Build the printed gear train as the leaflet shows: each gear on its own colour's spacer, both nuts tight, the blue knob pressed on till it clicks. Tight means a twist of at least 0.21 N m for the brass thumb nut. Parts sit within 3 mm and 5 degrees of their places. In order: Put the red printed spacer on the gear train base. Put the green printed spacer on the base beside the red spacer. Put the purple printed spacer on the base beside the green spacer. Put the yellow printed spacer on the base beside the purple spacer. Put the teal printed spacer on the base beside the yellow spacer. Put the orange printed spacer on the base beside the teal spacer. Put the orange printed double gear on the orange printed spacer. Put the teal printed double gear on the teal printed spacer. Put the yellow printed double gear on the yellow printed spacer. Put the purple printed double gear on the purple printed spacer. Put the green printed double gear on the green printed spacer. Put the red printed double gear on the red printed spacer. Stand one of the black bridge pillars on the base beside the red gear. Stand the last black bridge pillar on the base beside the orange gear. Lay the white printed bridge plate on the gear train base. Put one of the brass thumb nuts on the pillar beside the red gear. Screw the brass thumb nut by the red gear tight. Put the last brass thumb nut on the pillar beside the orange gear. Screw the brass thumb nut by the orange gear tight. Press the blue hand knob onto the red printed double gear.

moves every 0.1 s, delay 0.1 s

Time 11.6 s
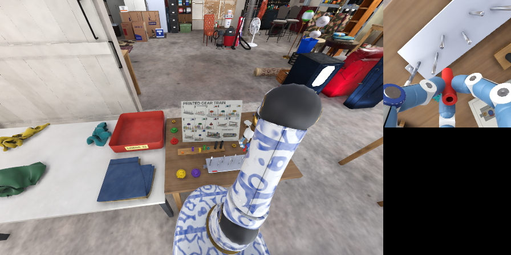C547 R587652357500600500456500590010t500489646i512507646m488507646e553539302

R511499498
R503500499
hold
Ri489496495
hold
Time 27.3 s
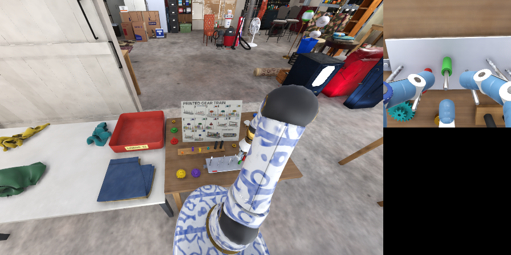C547 R581666350501600497409503542031t500476647i520512647m480511647e557542307

R464483512500502500500
R455493516
R447499518500502501500
R443500519
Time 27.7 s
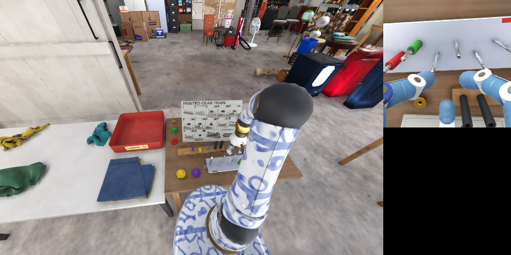C547 R565659356502600497410503544031t500476647i520512647m479512647e550538303

R441500519501502501500
R441500519
R442501519500501501500
R442504519500502502500
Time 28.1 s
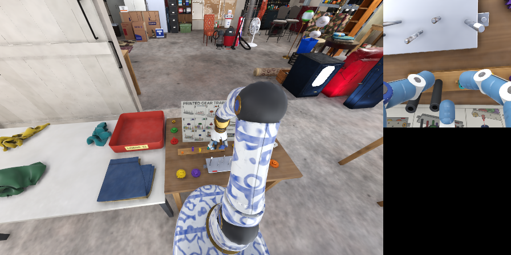C547 R540660364501600498412502547031t500476647i520512647m479512647e541540306

R443511519501502502500
R446518517
R455523514501501501500
R465525511501502501500
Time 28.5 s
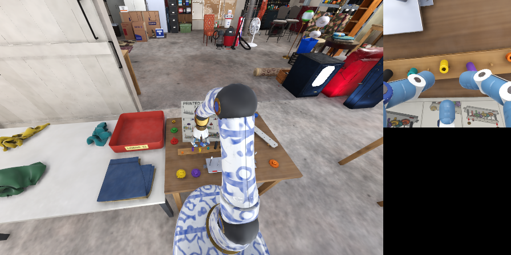C547 R517665371500600498413501549031t500476647i520512647m479512647e532545314

R477522508501502501500
R486516505501502501500
R493508503
hold
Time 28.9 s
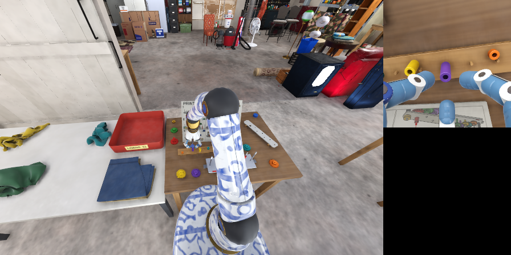C547 R508674374500600499414501551031t500476647i520512647m479512647e525552321

hold
hold
R502507500
R503514500
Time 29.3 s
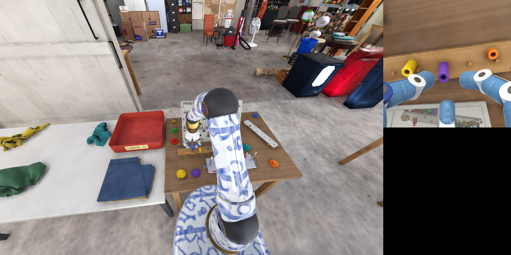C547 R507674375499600499414500551031t500476647i520512647m479512647e525552322

R502518500500500499500
R501519500
R501516500
R501511500
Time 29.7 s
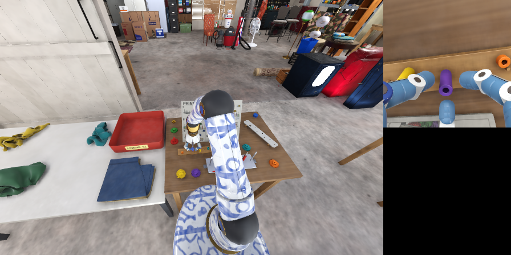C547 R508682374500600499414501551031t500476647i520512647m479512647e524556325

hold
R500501500
hold
R500500500
Rt500504500i498499500m503498500
Rt500506500i496497500m505497500
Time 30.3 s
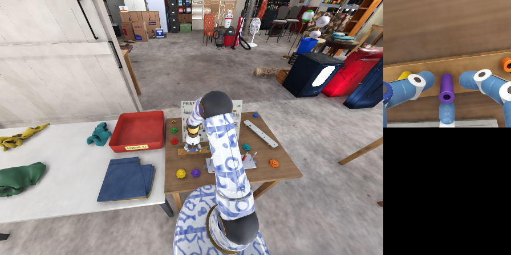C547 R508684375500600499414501551031t500476647i520512647m479512647e524557327

Rt500506500m505497500
Rt500506500i496497500m505497500
Rt500506500i496498500m505497500
Rt500506500i496498500m505497500
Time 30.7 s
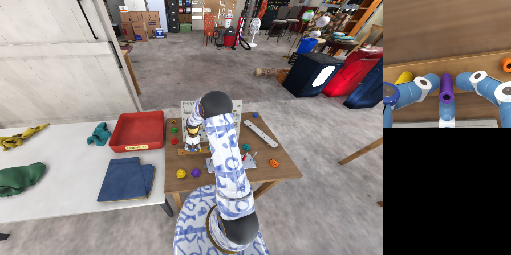C547 R508684374500600499414501551019t500483647i517509647m485509647e524557327

Rt500506500i495498500m505497500
Rt500501499i495498500m501499499
Rt500503498i498499499m504498498
Rt500507497i495497497m508495496
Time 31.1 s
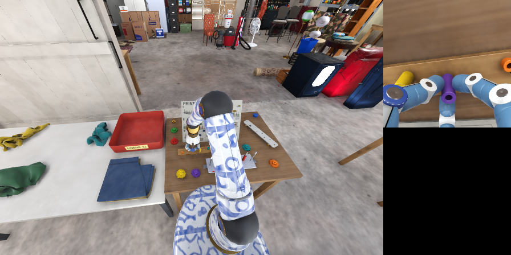C547 R508684375500600499414501551012t500487648i513508647m487507648e524557327

Rt500510496i491495495m512493494
Rt500508497i492495496m510494495
hold
R500499500
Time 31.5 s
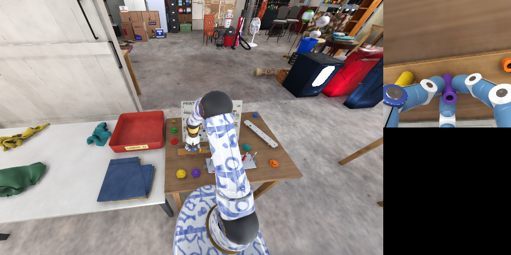C547 R508684374500600499414501551010t500489647i512507647m488507647e524557327

R500495500500503500500
R500491500500507500500
R500485499500509500500
R500480499500508500500
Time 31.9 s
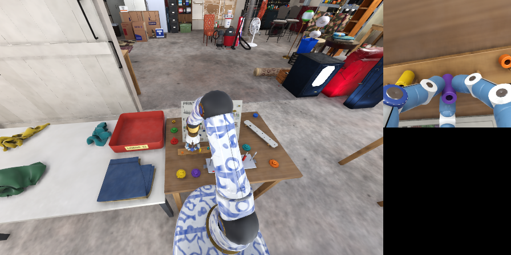C547 R508682375500600499417501555010t500489647i512507647m488507647e523556326

R501474500500508500500
R503471500500509500500
R510468497500509500500t500508496i491495495m510493494
R518466494500508500500i490494494m511492494
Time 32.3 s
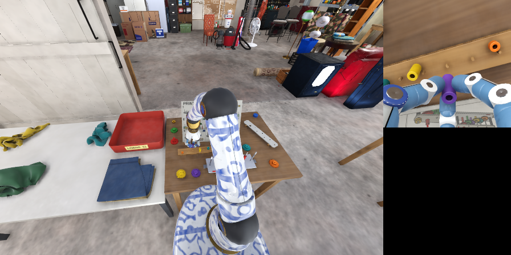C547 R509671374500600499425500566010t500489647i512507647m488507647e524551320

R530471490500508500500t500509495i489494493m512492493e512482477
R541479487499508500500t500510495
R550489484499508500500
R557496482500508500500
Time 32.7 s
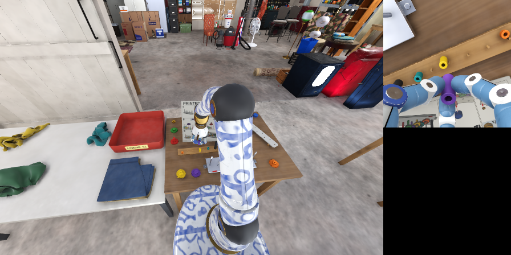C547 R521659371500600500433500574010t500489647i512507646m488507647e530543310

R559499481500509499500
R560500481499509499500t500508496i491495496m511493494
R560500481499508499500t500509496i490494495m512492493
R559500481499508499500t500508496i491495496m511493494
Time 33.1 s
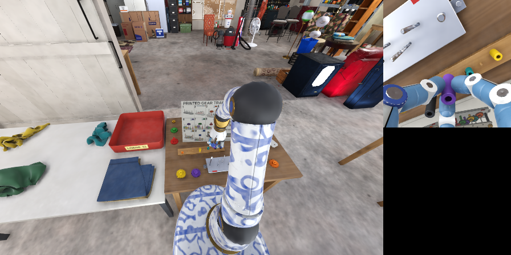C547 R545658363499600500443500582010t500489647i512507646m488507647e539539305

R551500483500508499500t500509496i490494495m512492493
R543500486500509499500i489494494
R532500490499509499500t500508496i491495495m511493494
R522500493499508500500i492495496m510494495
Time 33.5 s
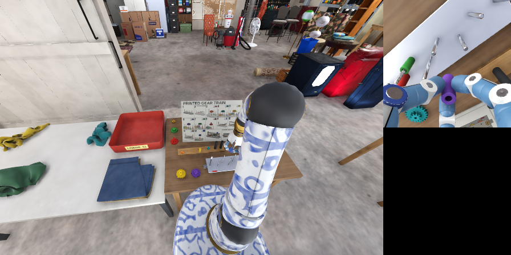C547 R567658356500600500454500589010t500489647i512507646m488507647e546538302

R511500497t500507497i493496496
hold
R500500500500500499500
hold
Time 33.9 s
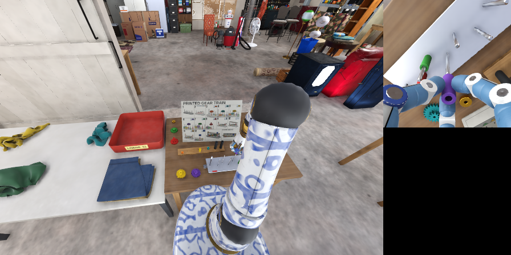C547 R573658354499600499460500592010t500489647i512507646m488507647e548538302

hold
hold
R500502499501500499500
R499504498502500498500
R499505499502500498500
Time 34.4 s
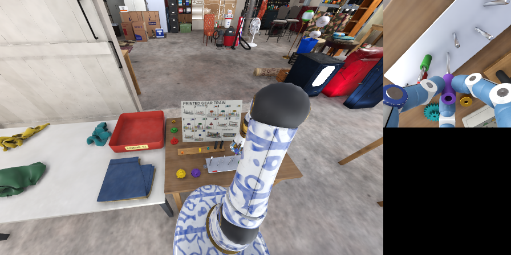C547 R573659354501600500460500592010t500489647i512507646m488507647e548538302

R499505500501500498500
R500506499
R500506500
R500505500
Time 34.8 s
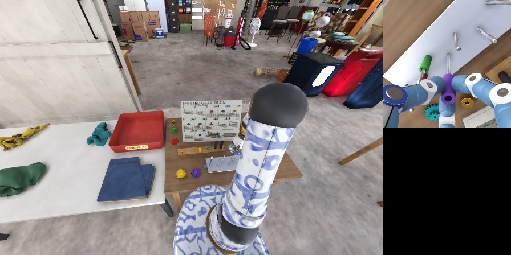C547 R573661353503600501460500592010t500489647i512507646m488507647e547538303

R500504500
hold
hold
R500501500
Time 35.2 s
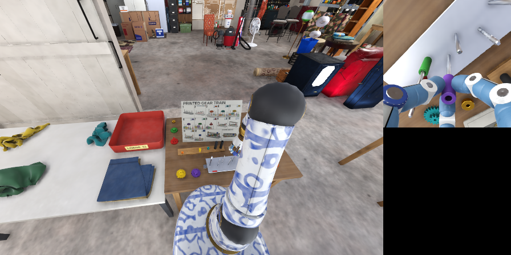C547 R573663353503600501460500592010t500489647i512507646m488507647e548539304

R500509500
R500518500
R500527500
R500533500t500508496i491496496m511493494
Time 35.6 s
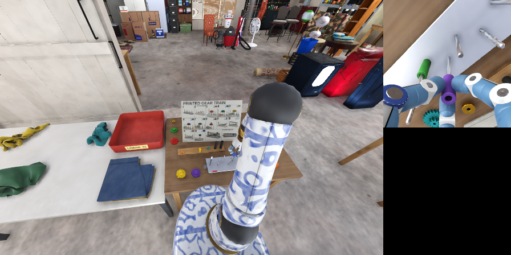C547 R573668353503600501460500592010t500489647i512507646m488507647e549542309

R500531500t500509496i490495495m512492493
R500524499t500510495i489495494m513492492
R500517499t500509495
R500511500
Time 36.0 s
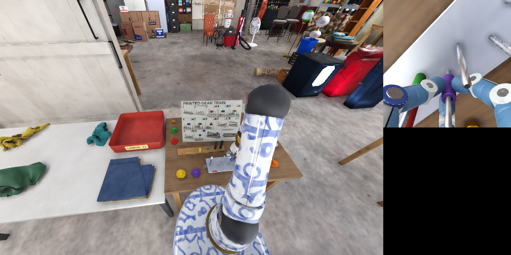C547 R573679353503600501460500592010t500489647i512507646m488507647e552547316

R500506500i489494495
Rt500506497i493496497m510494495
hold
Ri492496496
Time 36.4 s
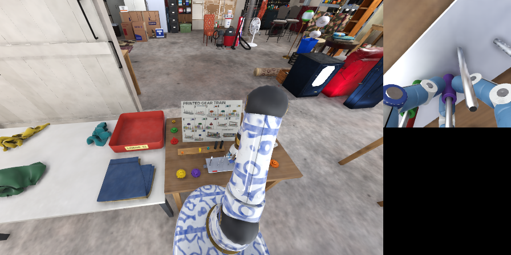C547 R573683353503600501460500592010t500489647i512507646m488507647e553548318

Rt500505498i494497497m508496496
R500499500t500502499i498499499m503498499
R500498500t500499500i501500500m499500500
Rt500499500i501501500m499500500
R500498500t500498500i502501500m499501500
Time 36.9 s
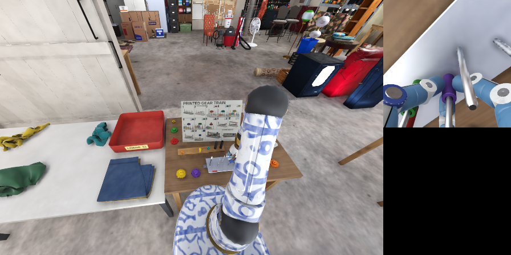C547 R573682353503600502460500592012t500488647i513508647m487507648e553548318

R500494500t500498500i502501500m498501500
R500489500t500494499i505503500m495503499
R499484499t500490500i508504500m493504499
R500479500i505503500
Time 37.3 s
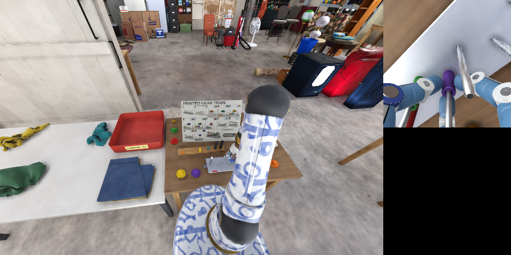C547 R573680353503600502460500592018t500485647i516509647m485509648e552547316

R499472500500498501500t500495500
R497468501499496501500
R486471505499494500500
R473476511499493500500
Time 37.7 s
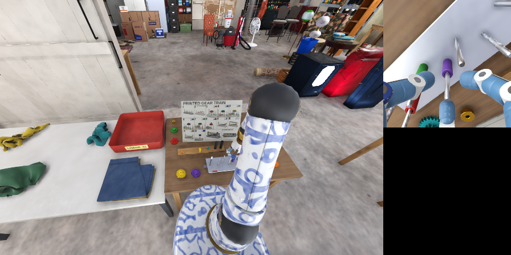C547 R572668354502600502458499591032t500476647i521512647m479512647e549541308

R460486516499493501500
R450495520499493501500
R442500523500493501500
R438501524500493501500e475507513
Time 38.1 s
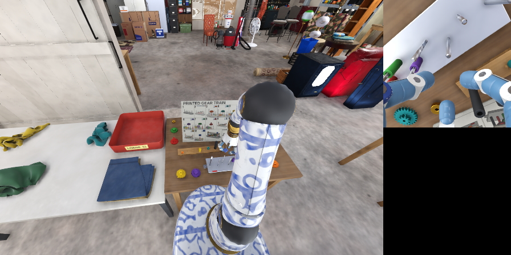C547 R554662361502600501447501585032t500476647i521512647m479512647e540540307

R437504524500493501500
R440510523500493501500
R453521518500494502500
R467531513500494502500
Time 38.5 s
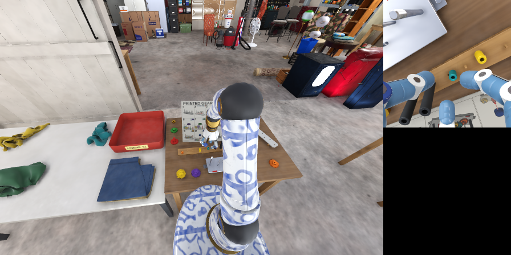C547 R531664370502600500440501580032t500476647i521512647m479512647e532544312

R480529508500493501500
R488521505500493501500
R495510502
hold
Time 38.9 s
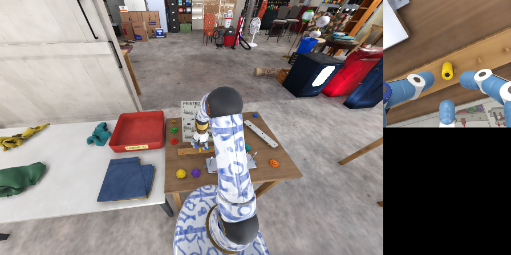C547 R520675373500600499433501574032t500476647i521512647m479512647e527551321

hold
R501507499
R502515499
R502519500
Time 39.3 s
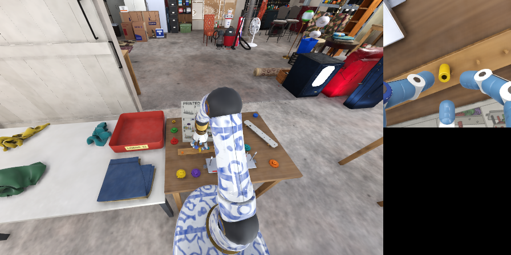C547 R520677374500600500432500573032t500476647i521512647m479512647e527552322

R502519500
R501515500
R500511500
hold
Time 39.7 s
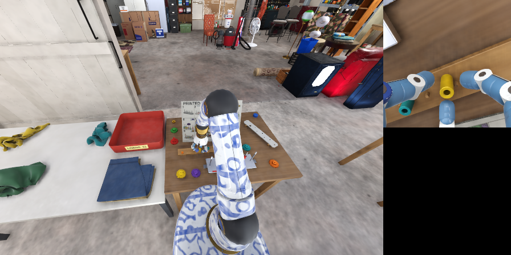C547 R521685373500600499432500573032t500476647i521512647m479512647e527556327

hold
hold
Rt500503500i498499500m503498500
R500500500t500505500i496497500m505497500
Rt500505500m505497500
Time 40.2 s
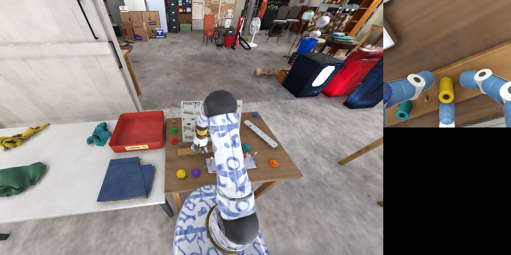C547 R520686374500600500432500573031t500477647i521512647m480512647e527557327

Rt500505500i496497500m505497500
Rt500505500i495498500m505497500
Rt500505500i495498500m505497500
Rt500505500i495498500m505497500
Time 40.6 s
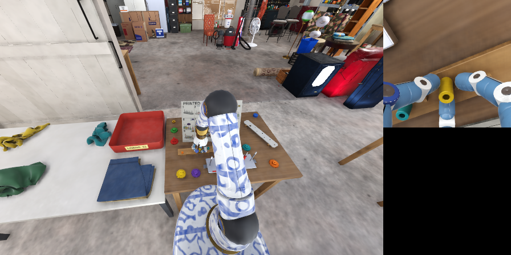C547 R520686374500600500432500573018t500484647i516509647m486508647e527557327

Rt500505500i495497500m506497499
Rt500502499i497498499m504498498
Rt500505497i493496496m507496495
Rt500508495i489494493m511494493
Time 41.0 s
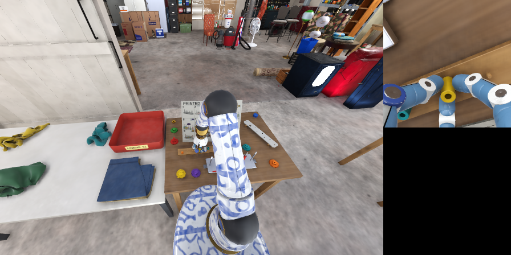C547 R520686374500600500432500573012t500487647i513508648m489507648e527557327

Rt500509495i489493493m512493493
Rm511494494
R500499500500499500500t500508496
R500496500500497500500i489494494
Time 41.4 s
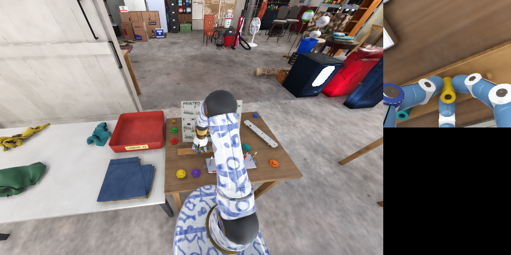C547 R520686374500600500432500573010t500487646i512507647m489506647e527557327

R500491500500495500500
R500485499500494500500
R500480500500494500500
R501475500500494500500
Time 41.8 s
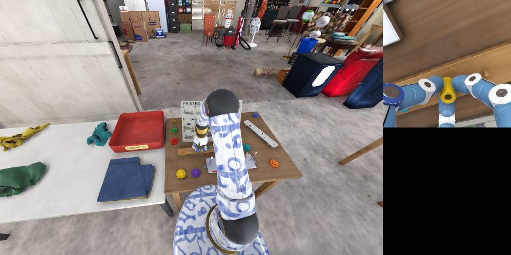C547 R520682373500600500427500569010t500487646i512507647m489506647e528555325

R502470500500493500500
R505466497500493500500
R511464493500494500500
R522467487499494499500
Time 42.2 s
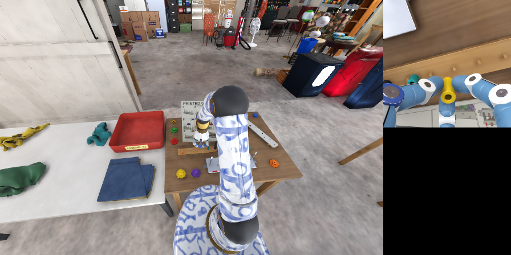C547 R521670373500600500421500561010t500487646i512507647m489506647e531548318

R533473480499494499500
R543483475499494500500
R550493471500494500500
R553499469499494499500
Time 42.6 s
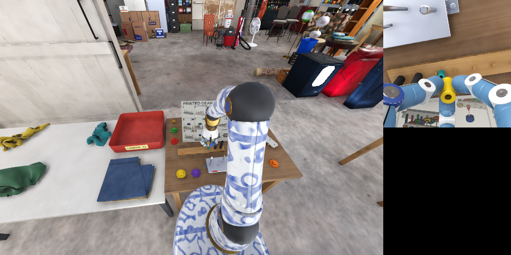C547 R534659365500600500416500554010t500487646i512507646m489506647e538540307

R552501469499494499500
R547504473499494499500
R540505477499494499500
R529505483500493499500
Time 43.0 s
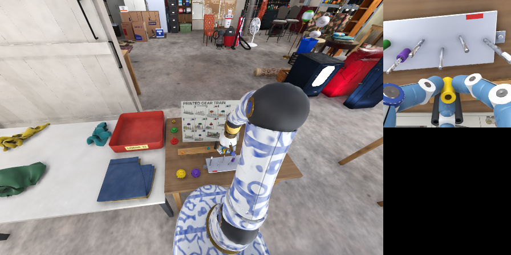C547 R556659353500600500411500546010t500487646i512507646m489506647e546536299

R519504489500494500500
R509503495
R503501498499499499500
hold
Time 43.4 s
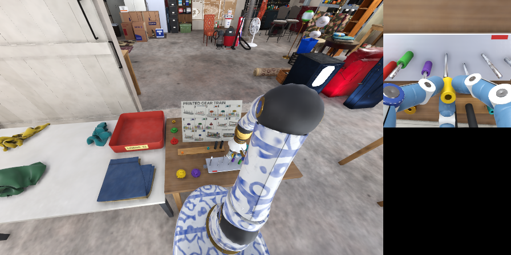C547 R565661348500600500408500539010t500487646i512507646m489506647e549536297

hold
hold
R501503501500500501500
R501505501500500502500
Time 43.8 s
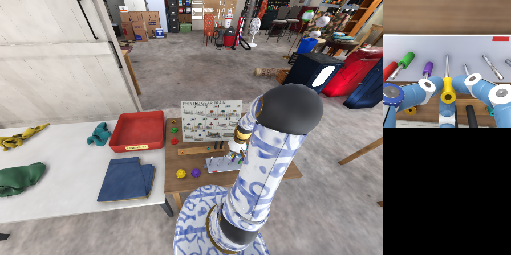C547 R565661348501600499408501539010t500487646i512507646m489506647e549536297

R501505501
R501505500501500501500
R500506500
R500506500
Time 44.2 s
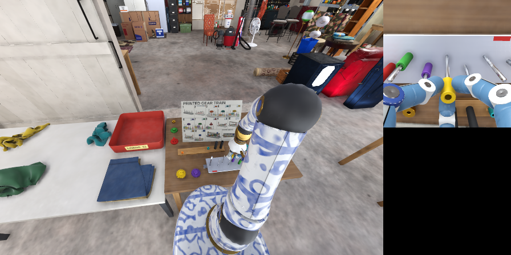C547 R565663348499600500408499538010t500487646i512507646m489506647e550537299

R500505500i489493493
R500504500
hold
hold
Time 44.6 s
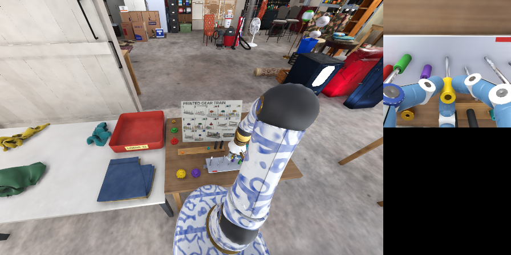C547 R565665348498600500408498539010t500487646i512507646m489506647e551538301

hold
R500509500
R500519500
R500528500
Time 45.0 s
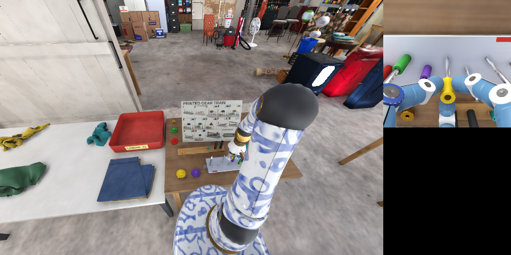C547 R565667348498600500408498539010t500487646i512507646m489506647e551538302

R500532500
R500530500500500500500
R500525500
R500517500
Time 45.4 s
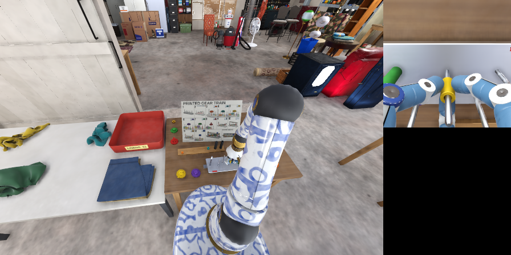C547 R565679348498600500408498539010t500487646i512507646m489506647e555545312

R500511500
R500505500
hold
R500500499
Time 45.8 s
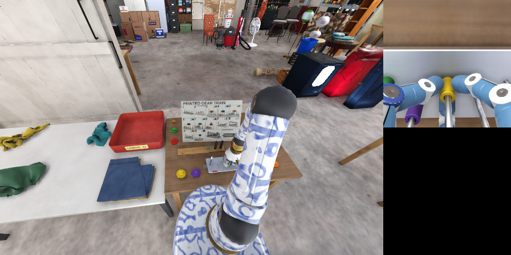C547 R565685348498600500408498539010t500487646i512507646m489506647e556548317

hold
Rt500506497i492495496m508495496
R500499500t500502499i497498499m503498499
Rt500499500i501500500m499500500
R500498500t500499500i501501500m499501500
R500498500500501500500t500498500i501501500m499501500
